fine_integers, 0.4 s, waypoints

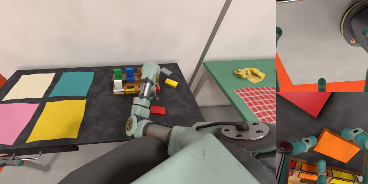R 487 -309 833, 3 4 -100, 52 85 5, 59, tips 0 -19 147, 41 23 147, -41 23 147. L 378 380 951, 0 0 -100, 0 -100 0, 142, tips 0 82 147, 71 -41 147, -71 -41 147. Base. Head -28 49. Camera 95 -35 1450, 58 -32 -75, -48 -88 0
48683,-30949,83325,8512,30073,755,5908,0,-1903,14656,4063,2287,14684,-4084,2318,14663,37812,37972,95102,31366,7,25,14210,0,8201,14657,7110,-4105,14652,-7108,-4106,14653,0,0,0,-4967,8495

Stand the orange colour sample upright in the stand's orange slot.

48728,-30937,81664,8485,30061,775,5928,0,-1863,14695,4150,2347,14748,-4125,2383,14692,37799,37967,95113,31377,8,24,14210,0,8202,14656,7110,-4105,14652,-7109,-4106,14652,0,-1,1,-4957,8492
